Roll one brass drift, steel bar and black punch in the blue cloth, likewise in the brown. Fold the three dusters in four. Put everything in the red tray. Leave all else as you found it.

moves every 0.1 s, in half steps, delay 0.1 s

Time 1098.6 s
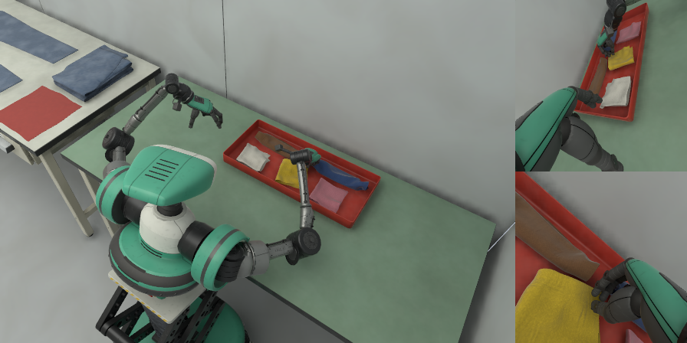C548 R556805533505599509549490587003t515537625i524556625m506556625r490540566l478539559e544780425 L452759546500600501401500490096t515511623i524396625m506396626r490460566l479461560e369766525

hold
R500498500
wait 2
R500492500t500495499i500506500m500506500
R500484500t500489499i500511500m500511500
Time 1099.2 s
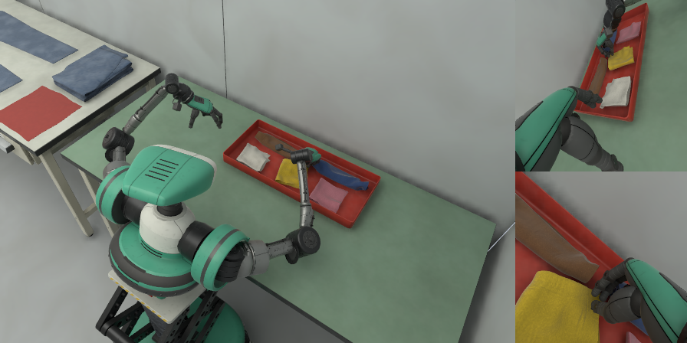C548 R556805534505599509549490587003t515537625i524556625m506556625r490540566l478539559e543780425 L452759546500600501401500490096t515511623i524396625m506396626r490460566l479461560e369766525

R500476500t500485500i500516501m500515501
R499470497t500483500i500517500m500517500
R499462497t500482500i500517500m500517500
R499456497t500482500i500517500m500517500
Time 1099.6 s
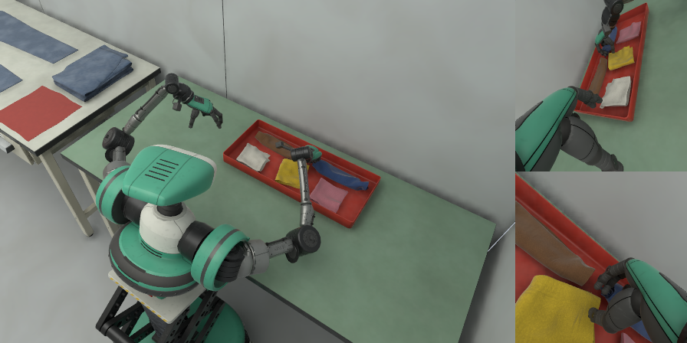C548 R557801534505599509549490587035t515522624i524572626m506572625r490540566l478539559e544779426 L452759546500600501401500490096t515511623i524396625m506396626r490460566l479461560e369766525

R497452497499500502500t500482500i500517500m500517500
R496454494499498502500t500482500i500517500m500517500
R495454490497496501500t500484499m500515500
R493456483495496503500t500491499e507474498
